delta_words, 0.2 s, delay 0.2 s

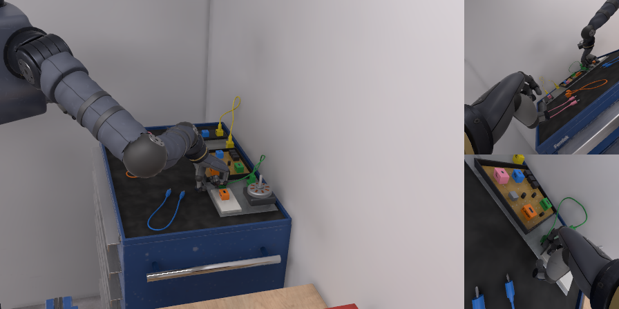R -14 829 1408, 1 100 -10, 80 5 60, 16, tips 17 25 107, 17 69 107, 6 43 75, -10 41 66, -21 39 60. L -433 718 1679, 74 67 -3, -67 74 4, 8, tips 17 -30 106, 18 -64 108, 6 -43 74, -10 -40 66, -21 -39 60. Base. Camera 841, 3 45 89, 100 -6 0

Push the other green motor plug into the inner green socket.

R left 29 down 7 near 6 tipnear 1 tipleft 1 open 1t500500500i499501502m500500500r500500500l500500500 L right 1 tipaway 0 open 1t500500500i500500500m500500500r500500500l500500500 B500500500
